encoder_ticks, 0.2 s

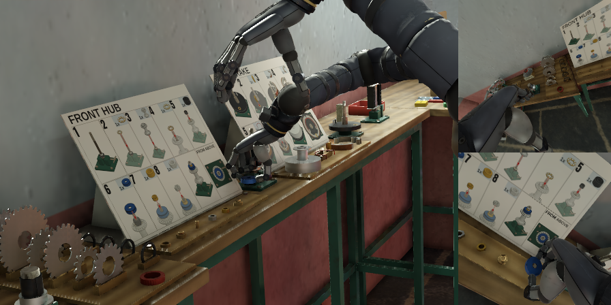R joints 75 53 -87 112 -139 76 -88, 563 -225 891, 5 11 -99, 92 -40 1, 19, tips 17 23 106, 17 70 108, 7 44 65, -10 41 58, -22 40 53. L joints 99 73 -57 113 85 -98 37, 465 353 1190, 0 0 -100, -100 0 0, 96, tips 15 12 123, 21 -106 124, 4 -106 125, -13 -107 122, -28 -104 102. Torso joints 669. Base. Camera 362 1483 1353, 14 -97 -22, -99 -13 -7
2902,2647,1054,3325,462,2916,1045,19,17,23,106,17,70,108,7,44,65,-10,41,58,-22,40,53,3171,2881,1396,3329,3012,933,2467,96,15,12,123,21,-106,124,4,-106,125,-13,-107,122,-28,-104,102,669,0,0,2048

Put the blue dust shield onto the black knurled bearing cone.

2946,2705,1083,3339,531,2918,978,5,17,26,105,17,65,106,7,45,64,-11,41,58,-21,40,53,3171,2881,1396,3329,3012,933,2467,96,15,12,123,21,-106,124,4,-106,125,-13,-107,122,-28,-104,102,669,0,0,2048
